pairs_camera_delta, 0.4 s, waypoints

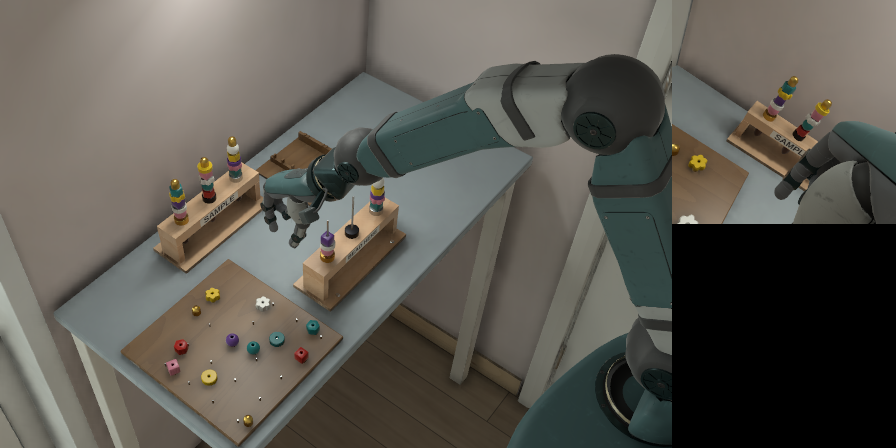R -80 12 1266, -11 74 66, -72 -52 46, 16, tips 15 25 124, 15 69 126, 7 44 74. Base. Camera 1090, 2 -67 -74

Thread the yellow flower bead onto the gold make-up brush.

position x=-115 y=+78 z=+57 rotation rx=-2.8 ry=-3.3 rz=+1.1 thumb thumb_x=+0 thumb_y=+0 thumb_z=+0 index index_x=+0 index_y=-1 index_z=+0 middle middle_x=+0 middle_y=+0 middle_z=+0 | base forward=+0 left=+0 turn_left=+0.0
